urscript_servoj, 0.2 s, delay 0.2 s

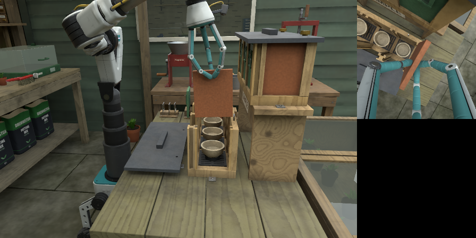R joints 120 74 -93 64 -92 101 -97, 550 -599 347, 23 0 -97, -6 -100 -1, 6, tips 0 -16 199, 5 3 197, -5 3 197. Torso joints 338. Base. Camera 525 -1364 500, -10 93 -36, 100 9 -2
servoj([2.1012, 1.2903, -1.6269, 1.1217, -1.5998, 1.7666, -1.6897])
rq_move(247)
set_thumb([0.000, -0.016, 0.199])
set_index([0.005, 0.003, 0.197])
set_middle([-0.005, 0.003, 0.197])
set_torso([0.338])
set_base([0.000, 0.000, 0.0000])

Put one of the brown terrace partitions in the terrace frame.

servoj([2.0725, 1.3101, -1.6281, 1.1308, -1.5976, 1.7239, -1.7307])
rq_move(239)
set_thumb([0.000, 0.008, 0.190])
set_index([0.000, -0.014, 0.192])
set_middle([0.001, -0.014, 0.191])
set_base([0.000, 0.000, 0.0002])
